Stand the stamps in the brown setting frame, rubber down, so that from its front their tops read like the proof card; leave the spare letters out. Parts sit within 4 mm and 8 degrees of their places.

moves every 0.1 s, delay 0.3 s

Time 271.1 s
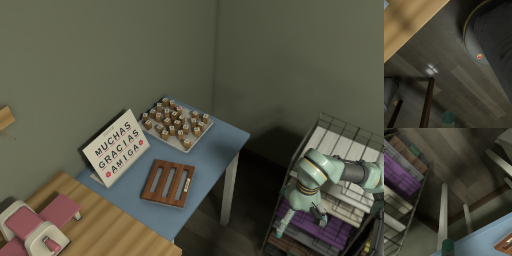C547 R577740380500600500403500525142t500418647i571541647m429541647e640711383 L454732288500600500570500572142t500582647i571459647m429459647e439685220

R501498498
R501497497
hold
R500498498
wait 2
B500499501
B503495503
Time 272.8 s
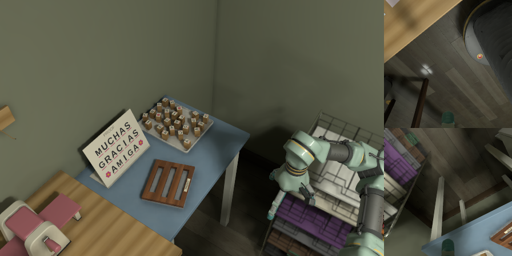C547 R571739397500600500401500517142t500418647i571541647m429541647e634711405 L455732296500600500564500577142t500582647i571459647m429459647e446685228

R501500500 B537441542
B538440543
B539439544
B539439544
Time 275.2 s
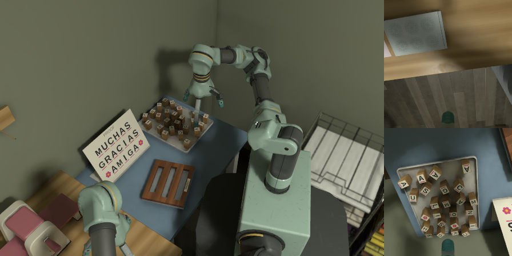C547 R508740493500600500404500471142t500418647i571541647m429541647e561711528 L451732351500600500522500597142t500582647i571459647m429459647e473685285

Rt500505501i493496502m507496502
Rt500526507i480488506m520488506
Rt500530507i480488505m520488505
Rt500530505i480488504m520488504
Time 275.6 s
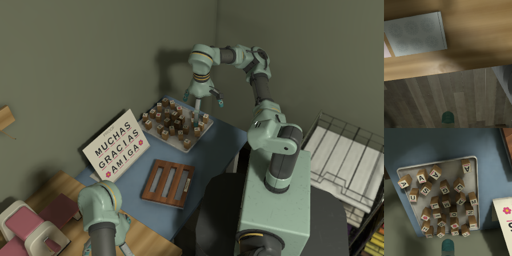C547 R508740493500600500404500471142t500419647i570540647m430540647e561711528 L451732351500600500522500597142t500582647i571459647m429459647e473685285

Rt500535498i479488501m521488501
Rt500536493i482490499m518490499
Rt500536488i485492498m515492498
Rt500533483i490494497m510494497
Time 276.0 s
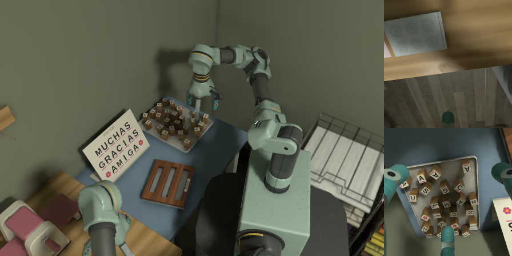C547 R508740493500600500404500471095t500449654i550528652m450528652e561711528 L451732351500600500522500597142t500582647i571459647m429459647e473685285

Rt500530479i492495497m508495497
Rt500526477i493496496m507496496
Rt500521480i494497497m506497497
Rt500517482
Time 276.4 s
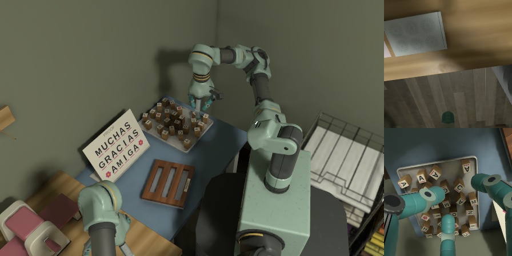C547 R508740493500600500404500471037t500492642i531518651m469518651e561711528 L451732351500600500522500597142t500582647i571459647m429459647e473685285

Rt500510484
R497500502500501500500t500504490
R490501508500503500500
R479505517500507500500t500499496
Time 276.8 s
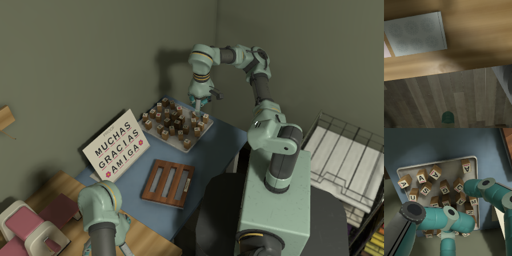C547 R508740493500600500404500471036t500523617i523514647m477514647e561711528 L451732351500600500522500597142t500582647i571459647m429459647e473685285

R465512528500511500500t500500496
R453522537500515500500t500500496
R443533545501518500500
R439544549501519501500
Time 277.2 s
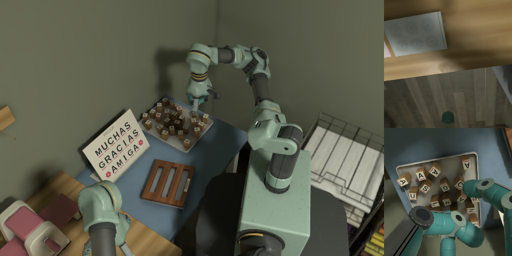C547 R505740495500600500404500474037t500527606i523513647m477513647e560711528 L451732351500600500522500597142t500582647i571459647m429459647e473685285

R438553550501520501500
R441557547501519501500t500500501
R447557543501517501500
R456551535501514501500t500500502
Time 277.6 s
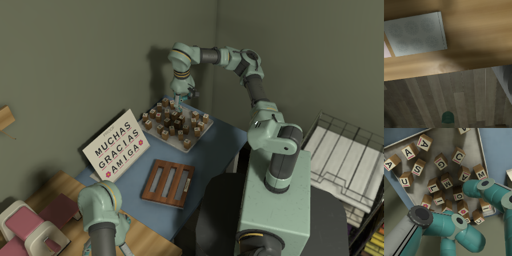C547 R488750509501600499400501492037t500527602i523513647m477513647e552713528 L450732351500600500522500597142t500582647i571459647m429459647e473685285

R467540526501511501500
R479527517501507501500t500500502
Rt500500502
hold
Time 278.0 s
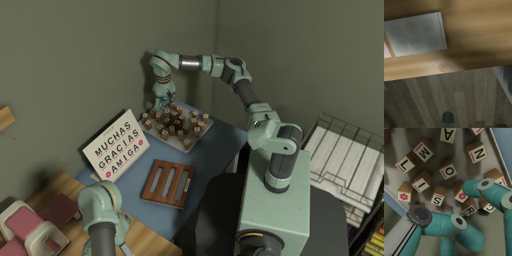C547 R470768523501600499401501511037t500527603i523513647m477513647e539721525 L450732351500600500522500597142t500582647i571459647m429459647e473685285

hold
hold
hold
R501507499
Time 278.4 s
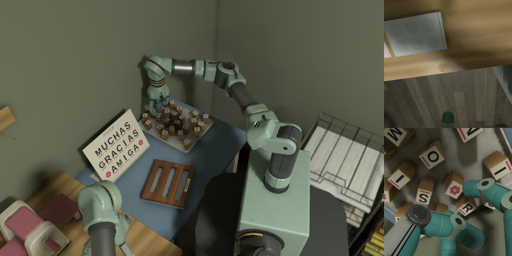C547 R465775528501600499401501517038t500527606i523513647m477513647e535724524 L451732351500600500522500597142t500582647i571459647m429459647e473685285

R501515499
R502518498
R502516499
R501512499
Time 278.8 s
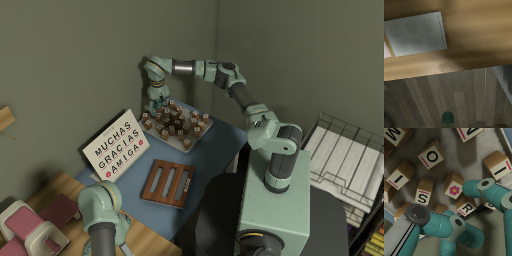C547 R465776528500600500401500517038t500527606i523513647m477513647e535724524 L451732351500600500522500597142t500582647i571459647m429459647e473685285

R501509499
hold
hold
hold
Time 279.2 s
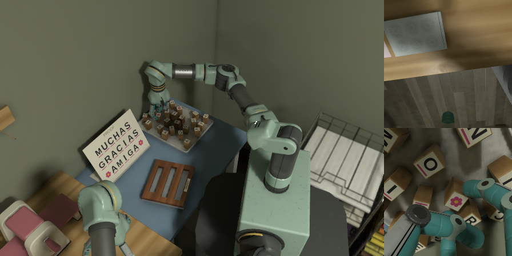C547 R465782528500600500401500517038t500527606i523513647m477513647e535727524 L451732351500600500522500597142t500582647i571459647m429459647e473685285

hold
hold
Ri494496500m506496500
hold
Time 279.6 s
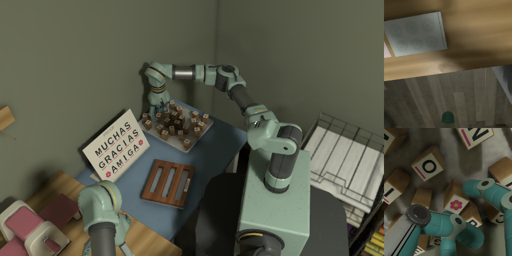C547 R465783528500600500401500517037t500527606i523513647m477513647e535728524 L451732351500600500522500597142t500582647i571459647m429459647e473685285

hold
Rm503498499
Ri495498499m505498499
Ri493498498m507498498
Ri491498497m509498498
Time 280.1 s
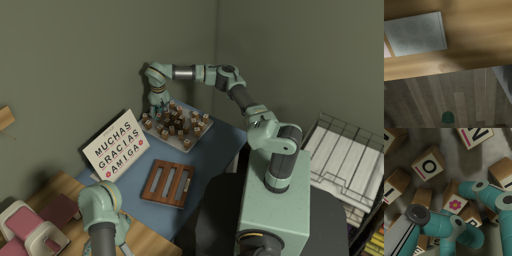C547 R465783528500600500401500517031t500527606i519510647m481510647e535728524 L451732351500600500522500597142t500582647i571459647m429459647e473685285

Ri490498496m510499497
Ri489499495m511499496
Ri488499495m511500495
hold
hold
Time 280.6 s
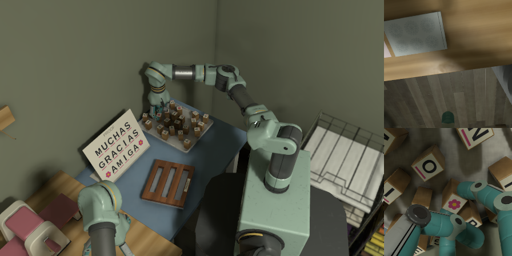C547 R465783528500600500401500517029t500527606i518509647m482509647e535728524 L451732351500600500522500597142t500582647i571459647m429459647e473685285

hold
hold
R501492499
R501484499
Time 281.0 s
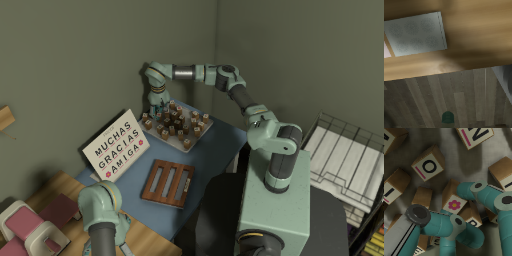C547 R465783528500600500401500517029t500527606i517509647m482510647e535728524 L451732351500600500522500597142t500582647i571459647m429459647e473685285

R501472499
R501465498501499500500
R504461493501496500500
R507464485500491500500
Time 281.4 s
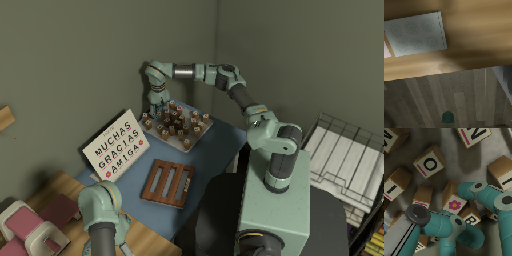C547 R465781528500600500401500517029t500527606i517509647m482510647e535727524 L451732351500600500522500597142t500582647i571459647m429459647e473685285

R514473471500483500500
R520483457500474500500
R525492443500466500500e514493504
R529496434500460500500e510497503
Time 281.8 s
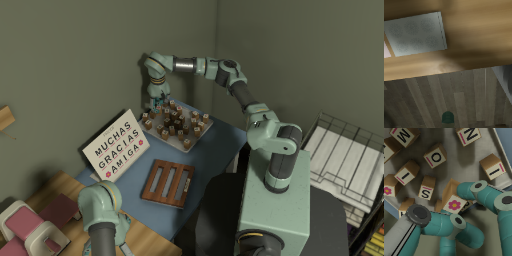C547 R466769525500600500401500511029t500527606i517509647m482510647e536722524 L451732351500600500522500597142t500582647i571459647m429459647e473685285

R531498428500457499500e506499502
R533499425500455499500e500498500
R533501424500454499500e491499497
R532502424499454499500e484499495
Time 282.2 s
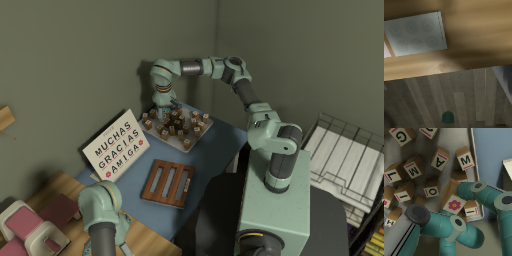C547 R473767507499600501404499474029t500527606i517509647m482510647e540719526 L451732351500600500522500597142t500582647i571459647m429459647e473685285

R530505426499455499500
R528506429499457499500
R526508435499461499500
R523508443499467500500
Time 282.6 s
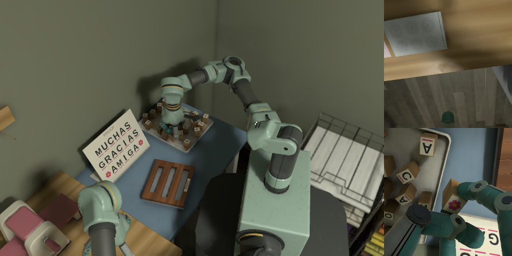C547 R484767483500600501429501430029t500527606i517509647m482510647e539719525 L451732351500600500522500597142t500582647i571459647m429459647e473685285

R518507455499474500500
R513505468499482500500
R507503482499489500500
hold
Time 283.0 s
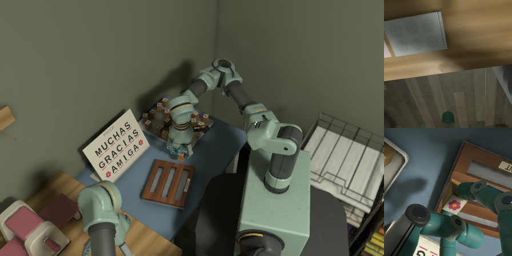C547 R492770462500600501465501406029t500527606i517509647m482510647e529719522 L450732351500600500522500597142t500582647i571459647m429459647e473685285

hold
R501499499
hold
hold
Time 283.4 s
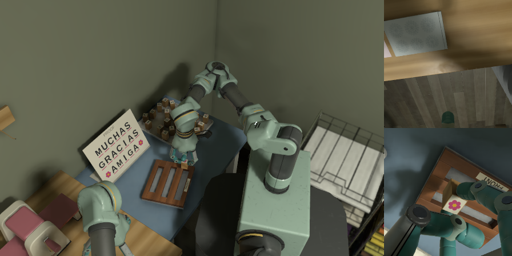C547 R494771456500600500477500403029t500527606i517509647m482510647e524720519 L450732351500600500522500597142t500582647i571459647m429459647e473685285

R502505499500502500500
R503511499500503500500
R504517499 L501499500
R503519500
R502517500
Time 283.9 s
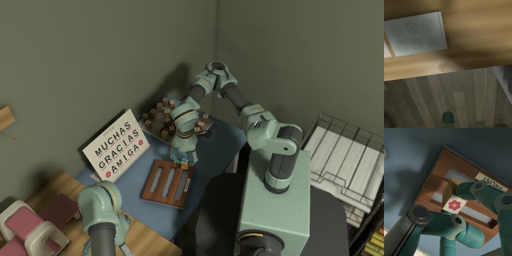C547 R494772456500600500477500403029t500527606i517509647m482510647e524721519 L451732351500600500522500597142t500582647i571459647m429459647e473685285

R501515501
R501511501
R501508501
hold
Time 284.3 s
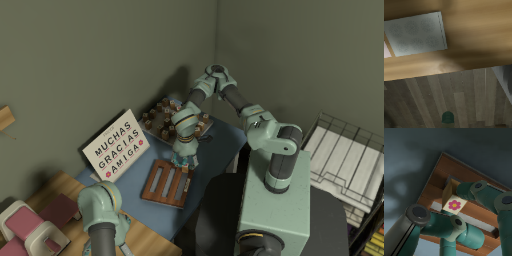C547 R494778456500600500475500403029t500527606i517509647m482510647e524724519 L450732351500600500522500597142t500582647i571459647m429459647e473685285

hold
R501500500
hold
hold
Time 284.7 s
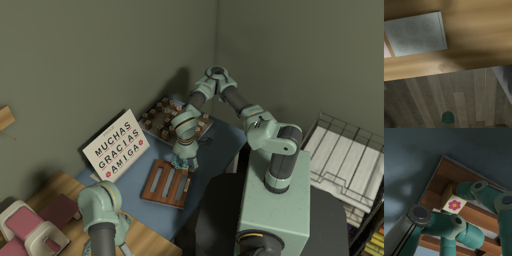C547 R494781456500600500475500403029t500527606i517509647m482510647e525726519 L450732351500600500522500597142t500582647i571459647m429459647e473685285

hold
hold
Ri504502500m496502500
Ri507504500m493504500
Ri509505500m491505500
